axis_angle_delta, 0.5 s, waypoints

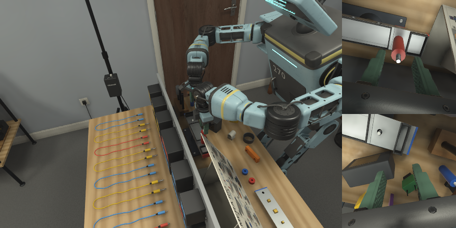R 497 -163 159, -1 0 -100, 49 -87 0, 43. L 535 58 185, -1 1 -100, 2 100 1, 44. Base. Camera 790 719 937, -12 -73 -68, -96 25 -9

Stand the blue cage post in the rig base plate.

right position: -2.1 -11.7 -4.0; rotation: 0.00 0.00 1.00 53.4
left position: 0.3 0.0 0.0; rotation: 0.00 -0.45 0.89 1.1
base: 0.0 0.0 0.0
